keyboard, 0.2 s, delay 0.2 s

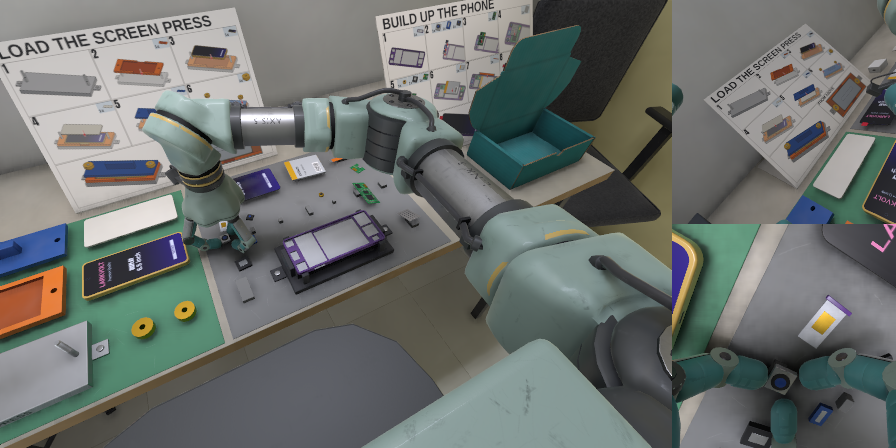R -193 479 371, 0 100 0, 90 0 44, 24, tips 0 -21 133, 17 10 133, -17 10 133. L -462 238 223, 25 6 97, 97 1 -25, 142, tips 0 82 147, 71 -41 147, -71 -41 147. Base. Head -27 49. Camera 1284, 0 76 65, 100 0 0

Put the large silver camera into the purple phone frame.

R> x12 thumb 0 1 0 index -1 -1 0 middle 1 -1 0
